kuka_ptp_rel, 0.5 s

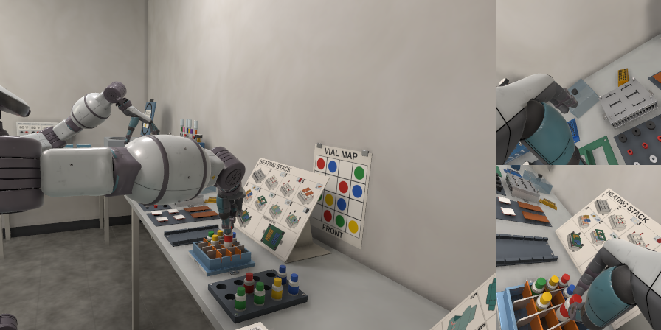R joints -5 107 39 95 128 -46 -34, 752 -463 115, 9 12 -99, 77 63 14, 3, tips 21 42 153, 24 75 155, 9 55 79. L joints 125 62 -53 110 75 -97 41, 715 338 288, 0 0 -100, -100 0 0, 119, tips 22 14 152, 30 -130 154, 6 -130 154. Torso joints 284. Base. Camera 268 -1270 458, 55 82 -16, 84 -55 5

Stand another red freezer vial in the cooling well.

R: PTP_REL {A1 -2.28, A2 -0.40, A3 -0.43, A4 0.45, A5 0.25, A6 2.65, A7 -1.57}
R: GRIP(0.0)
R: SET_thumb({thumb_x 0.2, thumb_y -1.8, thumb_z 0.7})
R: SET_index({index_x -0.3, index_y 1.6, index_z 0.6})
